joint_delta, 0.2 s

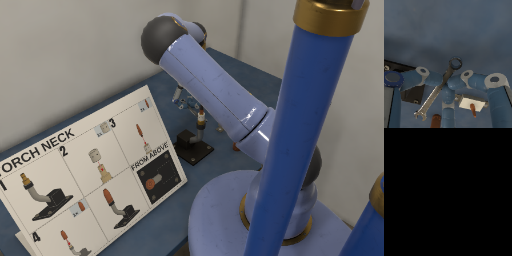R joints -35 59 -62 95 59 65 39, 555 -36 926, 0 3 -100, 10 -99 -3, 6, tips 0 -17 133, 6 5 132, -7 5 132. Torso joints 582. Base. Camera -265 391 1619, 67 -36 -65, -46 -89 2

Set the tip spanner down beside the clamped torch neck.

R517537546490512444427494t500504498i497497497m504497497
